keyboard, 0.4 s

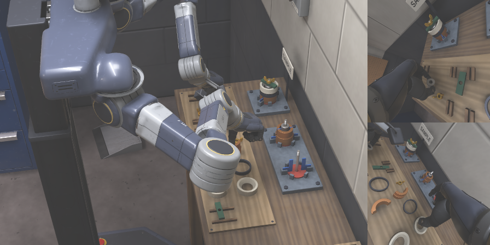R 119 1178 1295, 0 100 0, 79 0 61, 47, tips 15 4 125, 15 89 126, 6 43 74, -10 40 66, -22 39 60. L 30 1250 1591, -16 98 13, -66 0 -75, 10, tips 16 -29 124, 15 -63 125, 7 -45 62, -10 -43 56, -22 -42 51. Base. Camera 1299, -3 64 76, 100 5 0

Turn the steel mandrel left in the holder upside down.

R> x1 L> a10 r6 w9 k3 l4 x10
